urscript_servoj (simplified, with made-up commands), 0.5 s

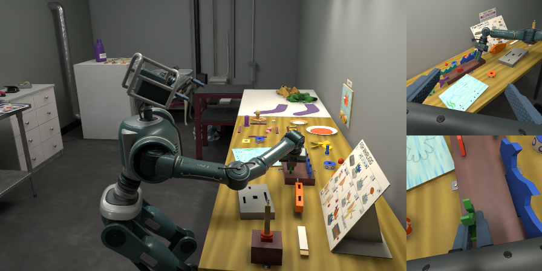R joints 79 17 -58 55 -93 81 -42, 637 -53 62, 15 55 -82, 97 -26 0, 8. L joints -19 69 91 126 -47 83 -28, 253 327 341, 69 -67 -27, -71 -55 -44, 110. Torso joints 249. Base. Camera 119 -1460 709, 9 94 -32, 99 -10 -3
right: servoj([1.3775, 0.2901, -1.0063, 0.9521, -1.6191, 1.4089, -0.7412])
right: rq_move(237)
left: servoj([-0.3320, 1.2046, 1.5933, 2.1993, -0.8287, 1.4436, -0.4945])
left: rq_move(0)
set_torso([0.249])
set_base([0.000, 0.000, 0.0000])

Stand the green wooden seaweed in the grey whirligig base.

right: servoj([1.3707, 0.3954, -0.9883, 1.1608, -1.5988, 1.4495, -0.6387])
right: rq_move(255)
left: servoj([-0.3229, 1.2039, 1.6113, 2.2053, -0.8198, 1.4533, -0.4806])
set_base([0.001, 0.000, 0.0018])
